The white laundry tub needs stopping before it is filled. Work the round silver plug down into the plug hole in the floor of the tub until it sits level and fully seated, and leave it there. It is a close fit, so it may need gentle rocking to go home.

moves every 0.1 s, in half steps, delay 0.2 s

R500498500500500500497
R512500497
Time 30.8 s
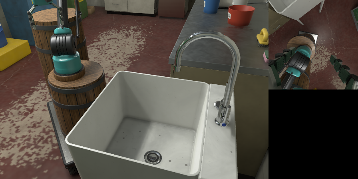C534 R393589522500600500410500455116

R531506492498502499490
R552510485496504499500
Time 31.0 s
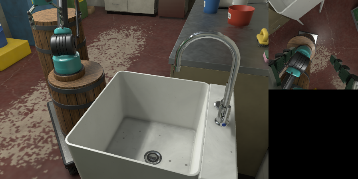C534 R394589521500600500410500456116

R567512479496504499484
R581516471495504497500
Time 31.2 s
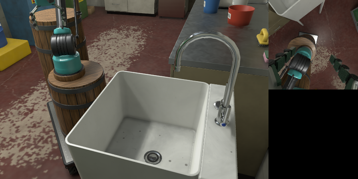C534 R399591520500600498410499457107

R593518468493506496492
R599518467493506496500
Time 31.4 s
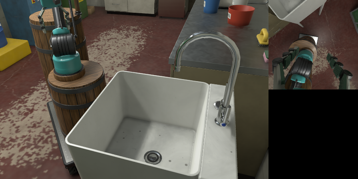C534 R408593517500600497409499458099

R601520466493506496489
R603520466493506496500
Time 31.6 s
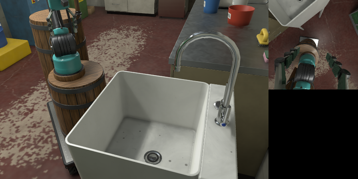C534 R418595513500600494408498461091

R601520466493506496489
R601518466492506494500
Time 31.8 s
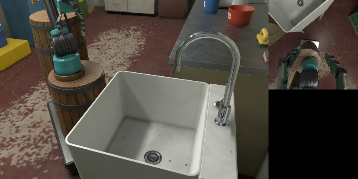C534 R429597509501600491407497463083

R601518466492506494489
R601520466493504496500
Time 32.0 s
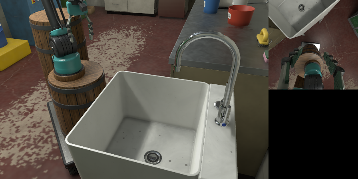C534 R440600505501599488406497465075

R600520464493504496490
R600518464493506496500
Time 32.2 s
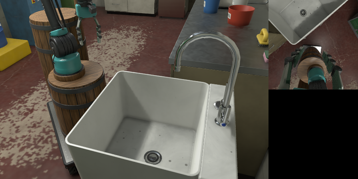C534 R450602501502599486406497467067

R601518466493506496490
R601518466493506496500
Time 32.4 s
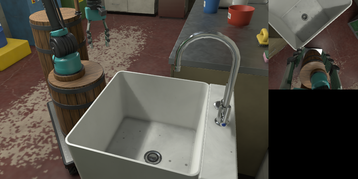C534 R461604497503599483405497469060

R601518466493506496490
R598518465493506496500
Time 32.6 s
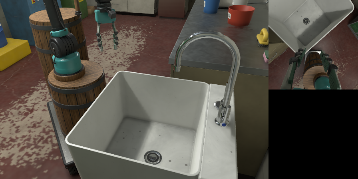C534 R472606493503598480404497471052

R598518465493506498496
R599518467495506497500
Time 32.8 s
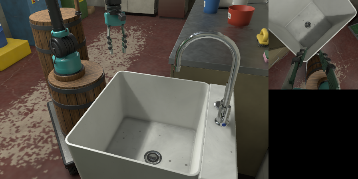C534 R483609489503597478404497474044

R599518467495504495500
R599516467493504496500
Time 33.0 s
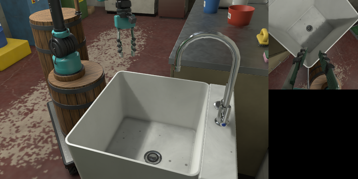C534 R494611485503597476403497476042

R598516465493504498500
R599516467493504498500
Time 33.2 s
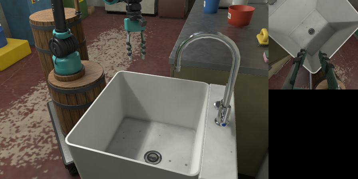C534 R505613481504596473403498478042

R597518467495504495500
R597516467495504495500
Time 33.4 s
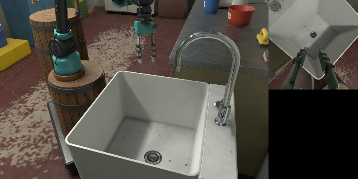C534 R515615477503596471402497479042

R596516465493506498500
R597516467493506498500
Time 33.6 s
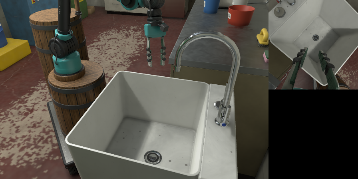C534 R526617473504595469402498481042

R597516467493504498500
R597516467493504498500
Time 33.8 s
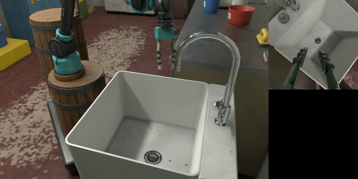C534 R537620469503594467401498484042

R596516465493504496500
R596514465495504495500
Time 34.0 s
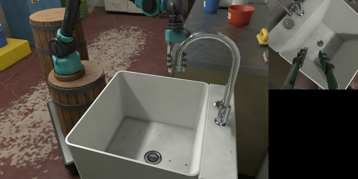C534 R548622465503593465401498485042

R597514467495504495500
R593514468493504498500
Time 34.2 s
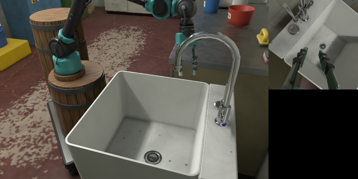C534 R558624461503593463401499487042

R587512470493504498500
R572510474495504497500
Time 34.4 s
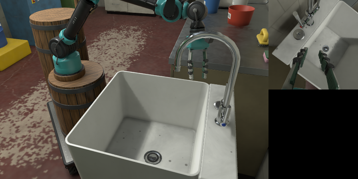C534 R569626457503592461401499489042

R556508478495502497500
R538504486
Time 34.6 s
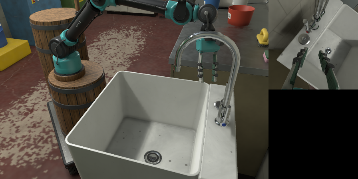C534 R577627454503591459400499491042

R523500492497500497500
R510496498
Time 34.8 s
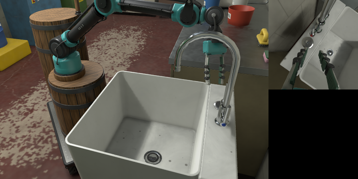C534 R582628452503591458400499491042

R502496500
hold
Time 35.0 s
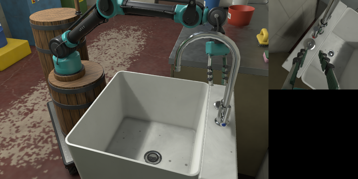C534 R583629451504591458400500491042

hold
hold
hold
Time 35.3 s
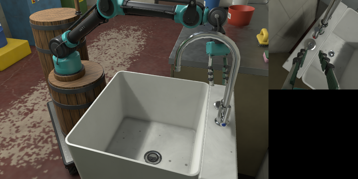C534 R584629452504590458400500491042

hold
R496492501
R494492501
hold
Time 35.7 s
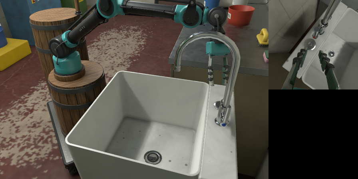C534 R584628451504590458400500491042

hold
hold
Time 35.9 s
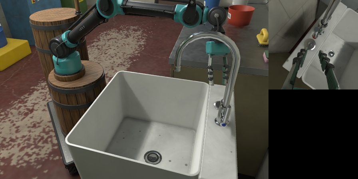C534 R583628452504590458400500491042

R504506493
R509520487
R514534480
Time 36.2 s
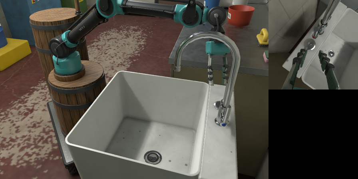C534 R583628451504590458400500491042

R517538477
R516544473
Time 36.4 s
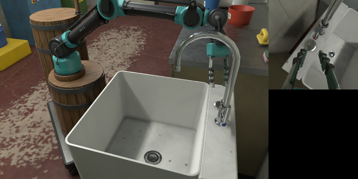C534 R585631450504590458400500491042

R511544477
R505538480
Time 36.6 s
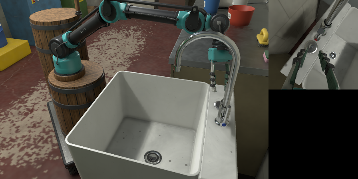C534 R587636447504590458400500491042

R502528485500500500460
R501518489500500500460
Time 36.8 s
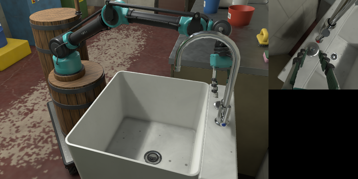C534 R588642444504590458400500491042

R499510494500500500460
hold
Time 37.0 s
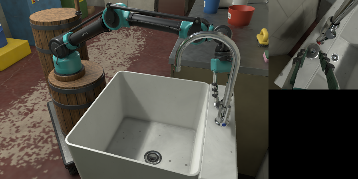C534 R589645442504591458400500491042

hold
R498496500500500500465
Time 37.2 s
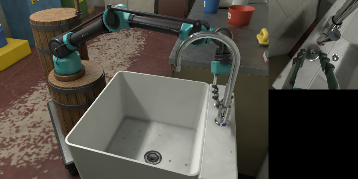C534 R589646442504591458400500491039

hold
hold
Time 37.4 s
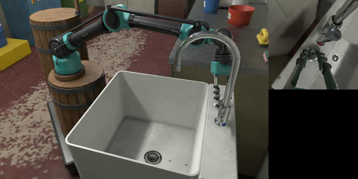C534 R589646442504591458400500491020

hold
hold
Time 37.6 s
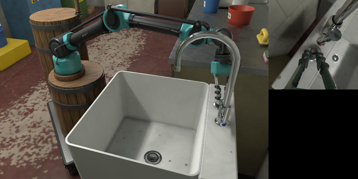C534 R589646442503591458400500491019

R492484508
R482472517
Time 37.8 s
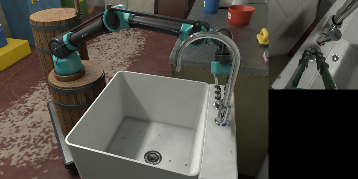C534 R589646442503591458400500491019

R468462527
R451460527
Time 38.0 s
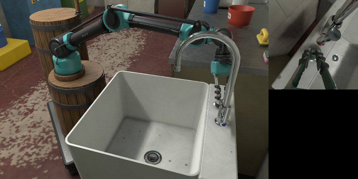C534 R588645443503591458400500491019

R427464521
R405476509500498500500
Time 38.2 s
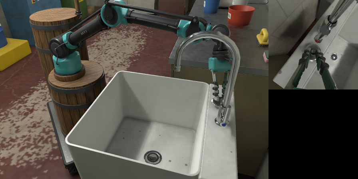C534 R584641446504590457400500491019

R398488503
R397500499
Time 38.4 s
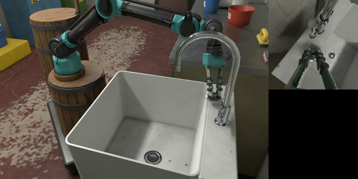C534 R575638448504590457400500491019

R400520494502498501500
R405538493
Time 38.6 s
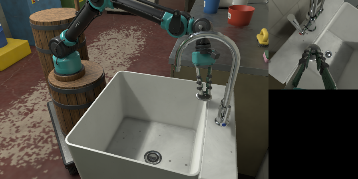C534 R565638448505590457401500490019

R416554492500498502500
R425564490
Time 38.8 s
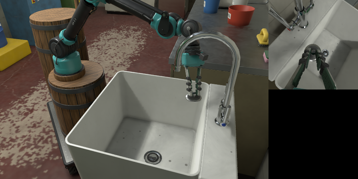C534 R554641448505590458401501488019

R432572490500498502500
R437578489
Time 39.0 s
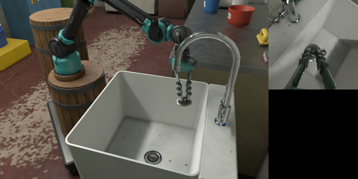C534 R545648447506590457401500488019

R442580490500498500500
R446582489
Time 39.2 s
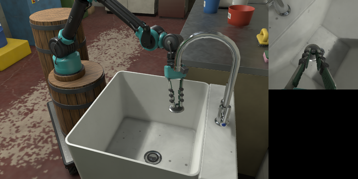C534 R538656446506590457401500487019

R448584490502498501500
R448584490502498501500
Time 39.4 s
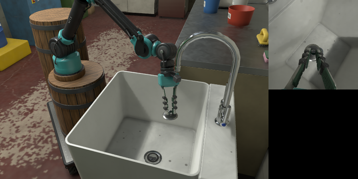C534 R532666445506590457401500486019

R451578492
R455570493500498500500
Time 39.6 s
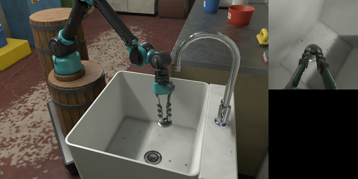C534 R526675444506590458401500485019

R463556493
R472542495
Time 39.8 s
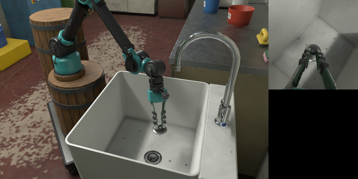C534 R521684443507590458401500485019

R483526496
R489514499
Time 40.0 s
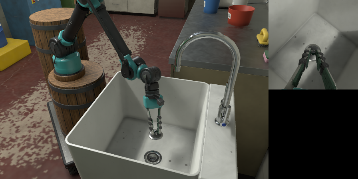C534 R518690442507590458401500484019

hold
hold
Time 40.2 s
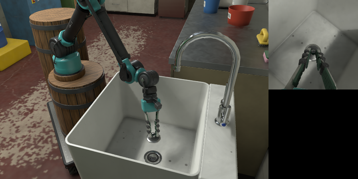C534 R516693442507590458401500484019

hold
R498496500
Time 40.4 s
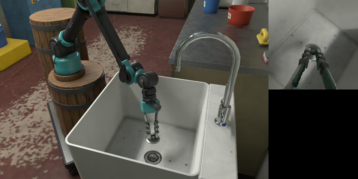C534 R516694442507590458401500484019

R498500500
R500514498
R501530496
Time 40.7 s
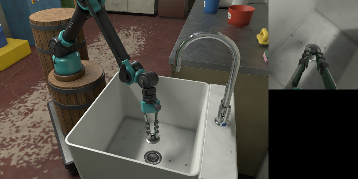C534 R516694442507590458401500484019

R500548494
R498560492
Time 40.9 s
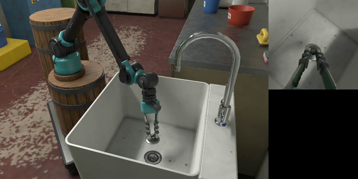C534 R516696441507590458401500484019

R498568492
R500570494
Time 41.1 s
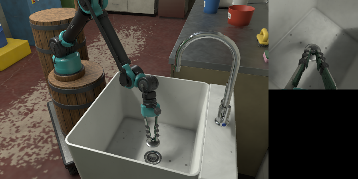C534 R516702441507590458401500484019

R501562496
R500550498
